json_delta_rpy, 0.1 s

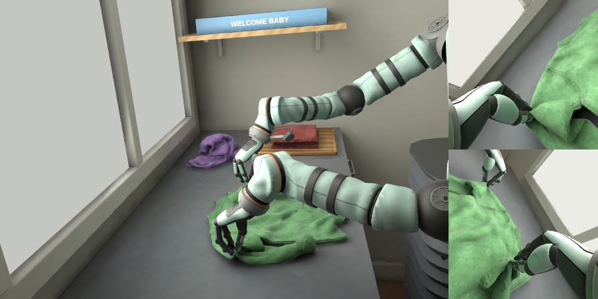R 607 -3 851, 0 0 -100, 82 58 0, 0, tips 13 31 105, 18 41 105, 3 39 105. L 602 270 818, 0 0 -100, -100 0 0, 0, tips 12 -31 106, 17 -42 105, 5 -42 105. Base. Camera 438 987 1290, 21 -92 -32, -98 -19 -9

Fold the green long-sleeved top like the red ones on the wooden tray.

{"right": {"position": {"x": -0.1, "y": 5.7, "z": -4.6}, "rotation": {"roll": 0.0, "pitch": 0.1, "yaw": 0.6}}}
